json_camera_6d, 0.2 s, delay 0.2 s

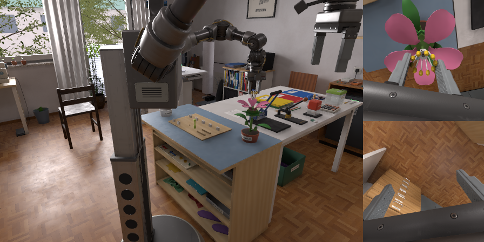R 370 -147 582, 2 93 38, 5 -38 92, 110. L 433 -175 1373, 2 93 38, 99 -6 9, 44. Base. Camera 681, -2 -93 -38
{"right": {"position": [0.370, -0.147, 0.582], "rotation": [-0.998, -0.004, 0.057, 0.054, -0.378, 0.924], "gripper": 0.110}, "left": {"position": [0.433, -0.175, 1.373], "rotation": [-0.108, -0.375, 0.921, 0.994, -0.062, 0.091], "gripper": 0.044}, "base": [0.000, 0.000, 0.000]}

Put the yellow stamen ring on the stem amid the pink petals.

{"right": {"position": [0.370, -0.146, 0.581], "rotation": [-0.998, -0.004, 0.057, 0.054, -0.378, 0.924], "gripper": 0.110}, "left": {"position": [0.434, -0.159, 1.372], "rotation": [-0.109, -0.375, 0.921, 0.994, -0.063, 0.092], "gripper": 0.040}, "base": [0.000, 0.000, 0.000]}
